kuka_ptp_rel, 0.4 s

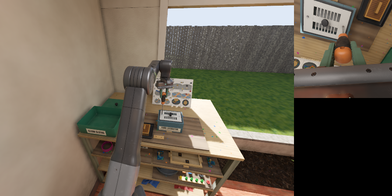R joints 39 49 40 0 92 155, 524 -466 1150, 0 0 -100, 25 97 0, 31. Torso joints 512. Camera -87 -41 1576, 77 -37 -52, -43 -90 0

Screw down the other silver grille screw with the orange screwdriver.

PTP_REL {A1 0.06, A2 0.28, A3 -0.44, A4 -0.07, A5 0.02, A6 -49.40}
GRIP(21.3)
